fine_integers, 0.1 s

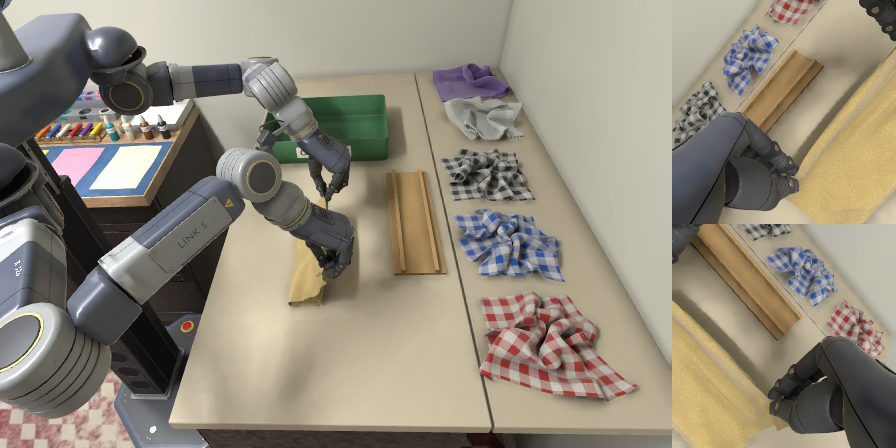R 531 -166 96, -11 -3 -99, 96 25 -11, 0, tips 15 41 125, 22 52 126, 5 49 125, -13 47 122, -28 49 109. L 521 29 85, -11 4 -99, -96 26 12, 0, tips 15 -40 125, 22 -50 126, 2 -48 125, -13 -47 122, -28 -49 109. Base. Camera 602 -637 641, -7 71 -70, 100 4 -7
53080,-16639,9575,-18761,-24320,1407,0,1518,4124,12474,2200,5191,12617,491,4912,12455,-1274,4693,12195,-2770,4860,10923,52133,2888,8491,18697,-24392,-1519,0,1491,-3970,12504,2212,-5041,12572,208,-4786,12484,-1256,-4707,12178,-2756,-4895,10928,0,0,0

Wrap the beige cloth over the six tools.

53486,-16668,9402,-18713,-24279,1439,0,2070,8043,10140,1860,2738,11363,491,4051,12006,-1274,4686,12196,-2743,4902,10967,52439,2949,8229,18688,-24391,-1532,0,2069,-7983,10166,1847,-2685,11383,523,-3814,11910,-1257,-4711,12182,-2748,-4918,10927,-19,-15,2
